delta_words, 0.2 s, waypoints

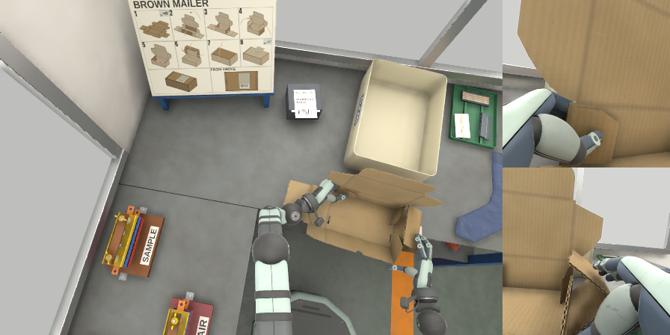R 455 949 64, -41 57 71, 61 -41 68, 81, tips 13 -25 94, 17 104 97, 3 104 96, -11 104 93. L 309 966 250, 93 35 -6, -19 36 -91, 2, tips 15 -35 101, 19 -51 106, 4 -48 105, -11 -45 102. Base. Camera 1827, 0 94 33, 100 0 0

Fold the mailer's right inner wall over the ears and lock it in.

R right 0t500500500i500503497m500500500r500500500 L down 5 near 2 tipaway 0 close 2t496490496i499510497m500505498r500502499 B500500500
